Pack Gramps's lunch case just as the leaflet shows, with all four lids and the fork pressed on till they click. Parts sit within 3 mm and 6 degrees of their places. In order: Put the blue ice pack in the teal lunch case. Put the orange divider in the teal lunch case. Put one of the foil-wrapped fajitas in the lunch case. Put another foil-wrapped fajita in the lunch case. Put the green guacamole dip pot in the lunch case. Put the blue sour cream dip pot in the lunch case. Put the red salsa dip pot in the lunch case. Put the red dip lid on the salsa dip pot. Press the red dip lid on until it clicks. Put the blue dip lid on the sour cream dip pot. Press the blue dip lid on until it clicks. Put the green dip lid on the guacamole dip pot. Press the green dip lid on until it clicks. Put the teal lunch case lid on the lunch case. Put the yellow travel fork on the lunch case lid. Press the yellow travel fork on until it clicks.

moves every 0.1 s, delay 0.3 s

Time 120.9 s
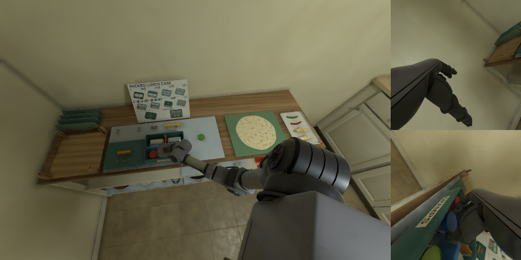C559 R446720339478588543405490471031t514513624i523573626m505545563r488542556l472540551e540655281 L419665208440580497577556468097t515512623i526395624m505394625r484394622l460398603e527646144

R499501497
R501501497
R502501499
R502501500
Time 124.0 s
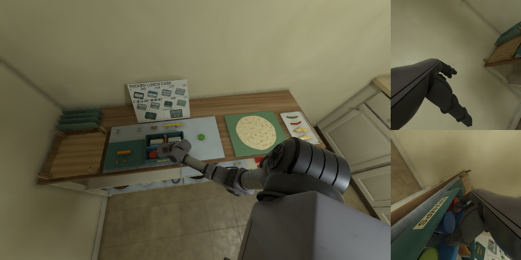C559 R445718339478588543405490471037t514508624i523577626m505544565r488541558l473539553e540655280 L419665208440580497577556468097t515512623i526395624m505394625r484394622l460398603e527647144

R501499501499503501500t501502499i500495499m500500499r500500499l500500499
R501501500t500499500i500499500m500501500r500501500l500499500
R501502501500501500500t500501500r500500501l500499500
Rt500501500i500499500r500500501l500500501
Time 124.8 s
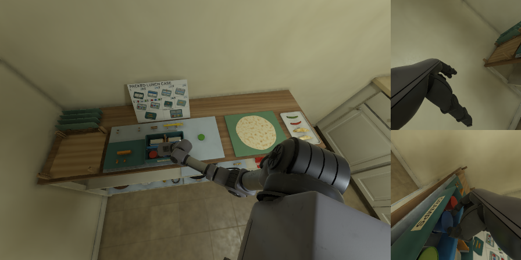C559 R446717339479588542403487478016t515524624i522566625m505544574r489540566l473537560e541655279 L419665208440580497577556468097t515512623i526395624m505394625r484394622l460398603e527647144

R500506500i500503500
R500507500
R500509499t502500500i501504500
R501510499
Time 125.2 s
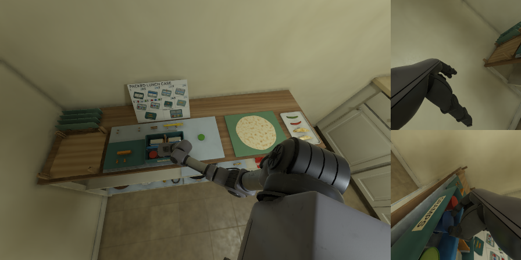C559 R446718339479588542403487478012t514526624i522564625m505543574r489540566l473538560e541655279 L419665208440580497577556468097t515512623i526395624m505394625r484394622l460398603e527647144

R500500500500500500500
Rt504500501i500504501
Ri500501501
Ri500499500
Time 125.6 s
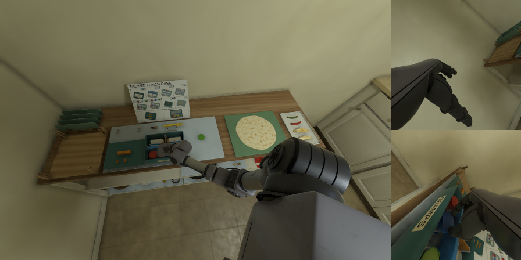C559 R446718339479588543403487478013t513526624i522565625m505543574r489540566l473538560e541655279 L419665208440580497577556468097t515512623i526395624m505394625r484394622l460398603e527647144

R501502499i500498500
Rt502500500
hold
R502493500499501500500
R504480501498504500500
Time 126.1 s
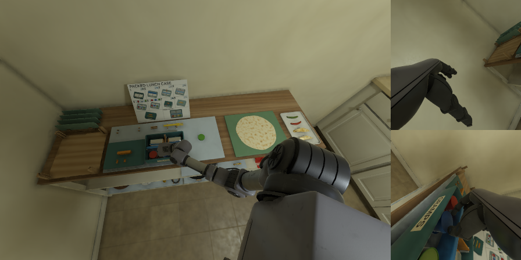C559 R446717340479588543403487478014t515526625i522567626m505543574r489540566l473538560e541655279 L419665208440580497577556468097t515512623i526395624m505394625r484394622l460398603e527647144

R515473509499509500500t500496500i500503500
R529477517499514499500t499493500i501507500
R541485523498517499500t499490500i501510500
R545493527498518499500t499489500i501511500
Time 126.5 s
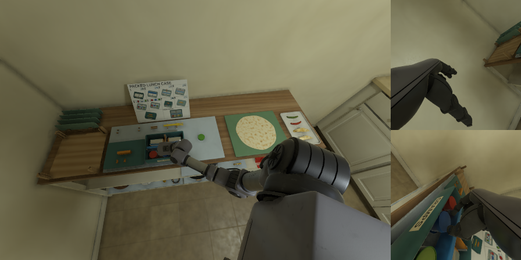C559 R447714340480588542403487481014t517526625i522567626m505543574r489540566l473538560e542656279 L419665208440580497577556468097t515512623i526395624m505394625r484394622l460398603e527646144

R546499527499518499500t499490500i501510500
R547500528499518499500
R546500527498518499500
R546500528498518499500
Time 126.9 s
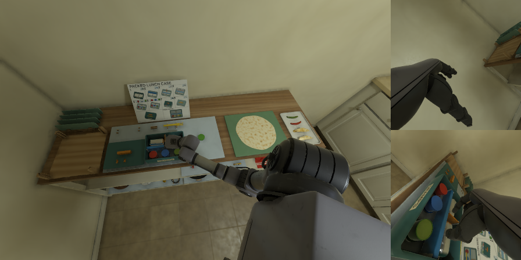C559 R462707348491590543401488503029t516516625i523577626m505543574r489540566l473538560e554655280 L419665208440580497577556468097t515512623i526395624m505394625r484394622l460398603e527646144

R547500527498518499500
R547500528498518499500
R545506527498518500500
R541515525499518500500
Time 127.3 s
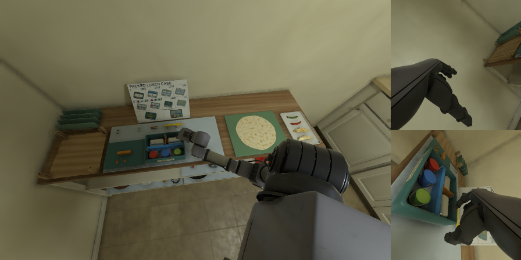C559 R482707360503591541405490529038t515510625i524583626m505543574r489540566l473538560e568652287 L419665208440580498577556468097t515512623i526395624m505394625r484394622l460398603e527647144

R533527519499518500500
R520537513498516500500
R509538506499512500500
R503532502500508500500
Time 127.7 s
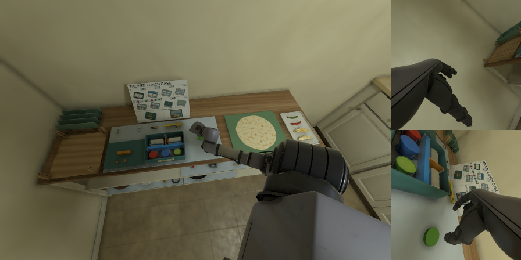C559 R502710371514592536416492554038t515510625i524583626m505543574r489540566l473538560e579647295 L419665208440580497577556468097t515512623i526395624m505394625r484394622l460398603e527647144

R500520499
R499508499500501500500
R500501500
hold
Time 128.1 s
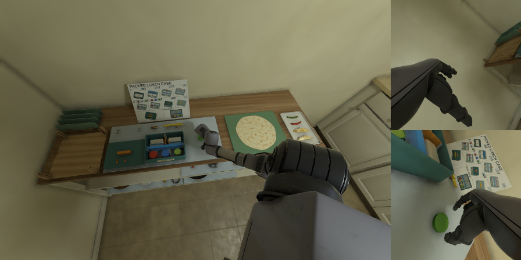C559 R508724375520593531427493568038t515510625i524583626m505543574r489540566l473538560e572650294 L419665208440580497577556468097t515512623i526395624m505394625r484394622l460398603e527647144

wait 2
R500501500
R500503500
R500505499
R500505499
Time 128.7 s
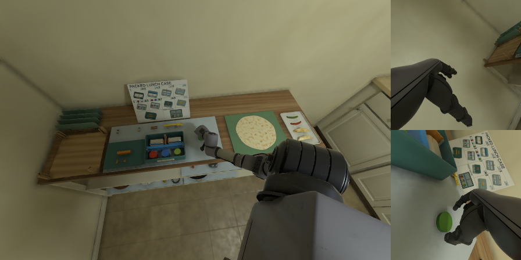C559 R508726375520593531428493569038t515510625i524583626m505543574r489540566l473538560e571650294 L419665208440580497577556468097t515512623i526395624m505394625r484394622l460398603e527647144

R500505500
R500505501
R499506500
R500506500
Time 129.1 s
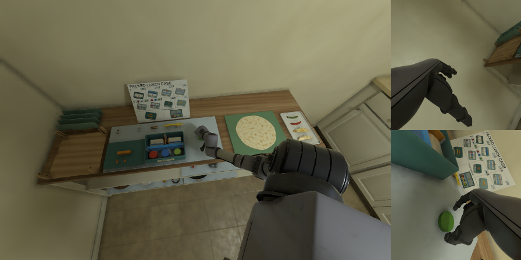C559 R508728374520593531428493569038t515510625i524583626m505543574r489540566l473538560e570650293 L419665208440580497577556468097t515512623i526395624m505394625r484394622l460398603e527647144

R500505500
R500505500
R500506499
R500500500
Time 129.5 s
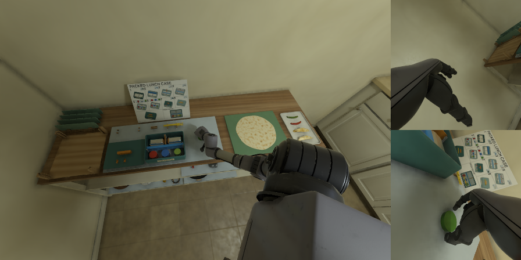C559 R508730375520593531428493569038t515510625i524583626m505543574r489540566l473538560e568651294 L419665208440580497577556468097t515512623i526395624m505394625r484394622l460398603e527647144

hold
Rt502500500
R500500500
hold
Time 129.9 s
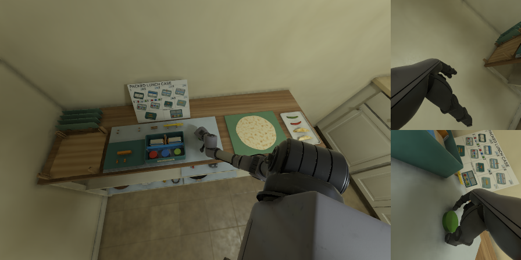C559 R508731375520593531428493569039t514509625i524583626m505543574r489540566l473538560e567651294 L419665208440580497577556468097t515512623i526395624m505394625r484394622l460398603e527647144

hold
Rt501499500
R500501500t501503500i500497500
R500502500t500504500i499495500
hold
Ri500495500
Ri499495500
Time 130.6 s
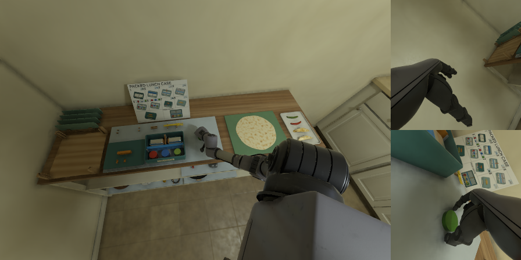C559 R508731375520593531428493569038t515509624i524582626m505543574r489540566l473538560e568651294 L419665208440580497577556468097t515512623i526395624m505394625r484394622l460398603e527647144

Ri499495500
Rt501504500i499494500
Ri499494500
Rt502501500i500498500
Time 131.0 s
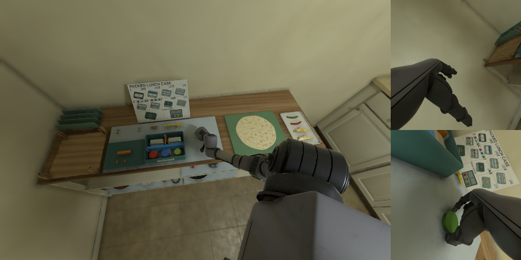C559 R508731375521593531428493569034t514510624i523575626m505543574r489540566l473538560e568651294 L419665208440580497577556468097t515512623i526395624m505394625r484394622l460398603e527647144

Rt502506500i500495499m500500499r500500499l500500499
Rt502511500i499491498m500500497r500500497l500500497
Rt502514499i499489497
Rm500500497r500500497
Rt502514499i499489498m500500497r500500497l500500498
R500499500m500500497l500500498
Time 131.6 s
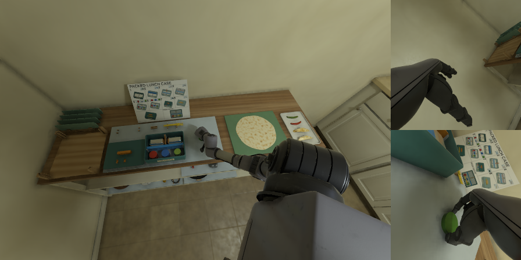C559 R508731375521593531428493569032t513510624i523571626m505543572r489540564l473538558e567651294 L419665208440580497577556468097t515512623i526395624m505394625r484394622l460398603e527647144

R500488500500499500500t503514499m500500497r500500497l500500498
R500473500500498500500i499488497m500500497l500500498
R500458500500496500500i499487497m500500497r500501497l500501498
R498450498500494500500
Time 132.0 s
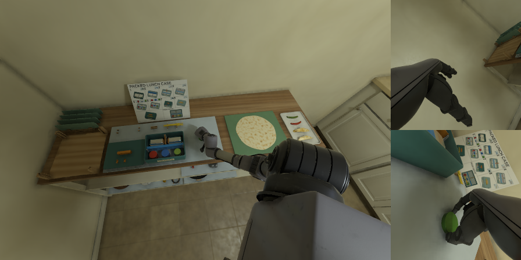C559 R508731375520593531428493569030t513512624i523571626m505543569r489540561l473538555e568651294 L419665208440580497577556468097t515512623i526395624m505394625r484394622l460398603e527647144

R492448493500493500500m500500497r500501497l500501498
R484452487500493500500
R472465479500492500500
R463480472500492499500t502513499m500501499r500501499l500501499
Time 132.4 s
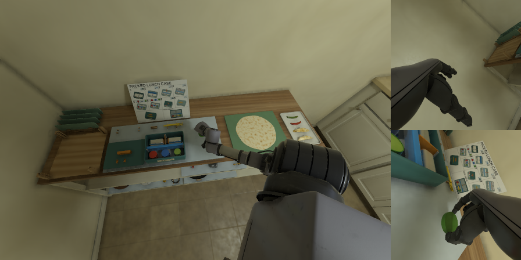C559 R507713374518593533423492564030t514512624i523571626m505543565r488541558l473539553e578647295 L419665208440580497577556468097t515512623i526395624m505394625r484394622l460398603e527647144

R458493468500493500500
R456497466500493500500
R456500466500493500500
R456501466500493500500
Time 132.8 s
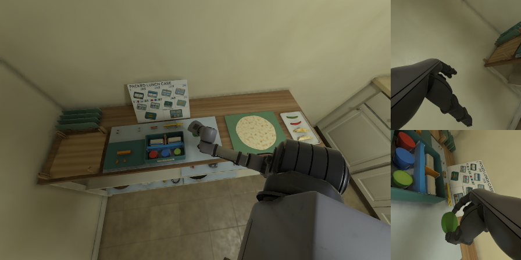C559 R495700364515593535417493555031t514512624i523571626m505544563r488542556l472540551e578648293 L419665208440580497577556468097t515512623i526395624m505394625r484394622l460398603e527647144

R457504466499493500500
R461509470499494500500
R473520479500495500500
R486530489500497500500
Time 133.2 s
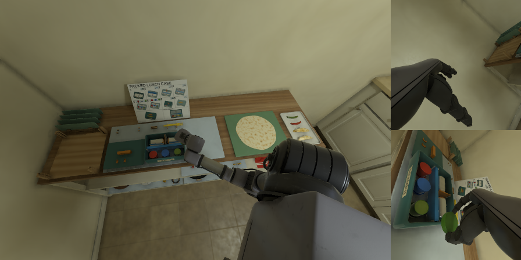C559 R476700350511593536411493546031t514512624i523571626m505544563r488543556l472540551e560655278 L419665208440580497576556468097t515512623i526395624m505394625r484394622l460398603e527647145

R497531497
R500526500
R501516500
hold
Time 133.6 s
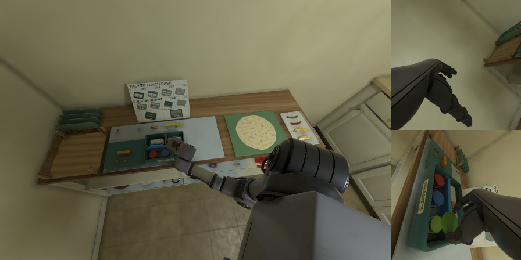C559 R466709342509593536409493541031t514512624i523571626m505544563r488543556l472540551e549656269 L419665208440580497577556468097t515512623i526395624m505394625r484394622l460398603e527647144

hold
R500500500
hold
R499502500
R498504500501499501500
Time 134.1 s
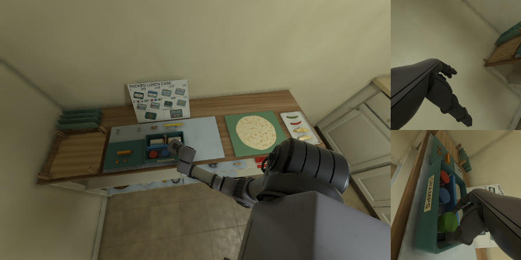C559 R466715342509593536409493541031t514512624i523571626m505544563r488543556l472540551e548656270 L419665208440580497577556468097t515512623i526395624m505394625r484394622l460398603e527647144

R498505501
R499506501
R499506501
R499505500
R500505500
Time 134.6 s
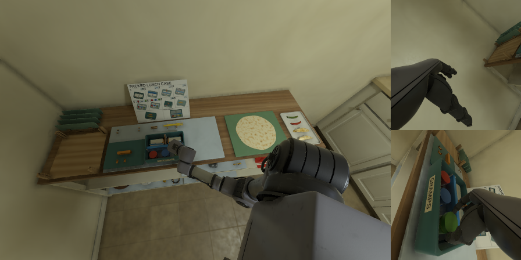C559 R466716342508593537409492540031t514512624i523571626m505544563r488543556l472540551e548656270 L419665208440580497577556468097t515512623i526395624m505394625r484394622l460398603e527647144

R500505500t501513499m500501500
R501506500
R501507499
R500499500
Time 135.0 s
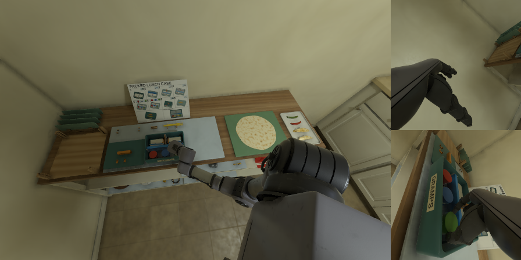C559 R465719343508592537409492540031t513512624i523571626m505544563r488543556l472540551e547656271 L419665208440580497577556468097t515512623i526395624m505394625r484394622l460398603e527647144

R500496500
hold
hold
hold
